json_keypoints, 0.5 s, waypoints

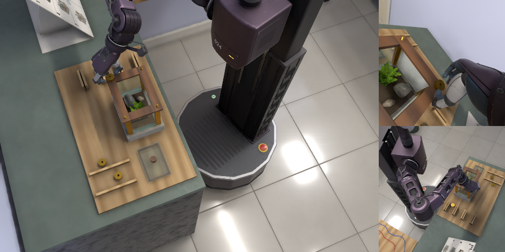R 460 -148 1031, 1 0 -100, 100 -2 1, 21, tips 13 16 90, 14 62 92, 5 37 61, -8 34 53, -18 33 48. Base. Camera 697 476 2066, -28 -31 -91, -77 64 2
{"arm": {"points": [459.6, -147.6, 1151.1, 440.0, -147.6, 1031.0, 480.6, -148.3, 1031.2], "thumb": [13.1, 16.1, 90.5], "index": [13.7, 62.3, 91.7], "middle": [5.4, 36.6, 60.5], "ring": [-8.4, 34.2, 52.8], "little": [-18.1, 32.6, 47.5]}, "base": [0.0, 0.0, 0.000]}

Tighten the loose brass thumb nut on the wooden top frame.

{"arm": {"points": [460.1, -146.6, 1170.4, 440.9, -146.7, 1050.3, 480.6, -147.7, 1050.5], "thumb": [13.2, 16.8, 90.5], "index": [13.5, 63.0, 91.5], "middle": [5.4, 36.3, 61.8], "ring": [-8.4, 34.1, 55.3], "little": [-17.8, 33.2, 50.4]}, "base": [-0.3, -0.2, 0.000]}
